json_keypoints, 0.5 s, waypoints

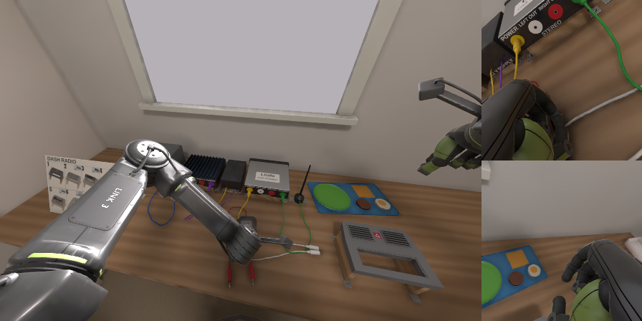R 462 -343 1034, 17 4 -99, 71 -70 9, 10, tips 17 29 107, 17 65 108, 6 43 74, -10 40 66, -22 39 59. L 384 36 705, 1 -3 -100, -99 -15 -1, 0, tips 18 -42 106, 19 -51 107, 7 -44 66, -10 -40 59, -21 -40 53. Base. Head 11 38. Camera 106 15 1272, 77 15 -61, 19 -98 0
{"right": {"points": [442.1, -347.3, 1151.7, 451.5, -332.5, 1032.1, 472.7, -353.3, 1034.9], "thumb": [17.2, 29.3, 106.6], "index": [17.5, 64.9, 107.9], "middle": [6.4, 43.3, 73.7], "ring": [-10.1, 40.1, 65.9], "little": [-21.7, 38.9, 59.2]}, "left": {"points": [382.2, 40.1, 825.4, 373.8, 34.8, 705.4, 393.6, 37.8, 705.5], "thumb": [18.5, -41.7, 105.7], "index": [19.4, -50.9, 106.7], "middle": [6.8, -43.5, 66.0], "ring": [-9.6, -40.0, 59.2], "little": [-21.2, -40.0, 53.4]}, "base": [0.0, 0.0, 0.000], "head": [0.196, 0.661]}

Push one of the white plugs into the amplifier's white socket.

{"right": {"points": [442.1, -347.3, 1151.7, 451.6, -332.5, 1032.0, 472.8, -353.2, 1034.9], "thumb": [17.2, 29.2, 106.6], "index": [17.4, 64.3, 108.3], "middle": [6.3, 43.4, 73.3], "ring": [-10.1, 40.1, 65.8], "little": [-21.2, 39.2, 59.4]}, "left": {"points": [388.3, -4.0, 830.8, 378.6, -11.7, 711.0, 398.8, -10.6, 711.0], "thumb": [21.6, -62.8, 89.8], "index": [24.0, -31.3, 91.1], "middle": [6.8, -44.5, 63.1], "ring": [-10.1, -41.3, 56.7], "little": [-21.3, -41.2, 51.1]}}
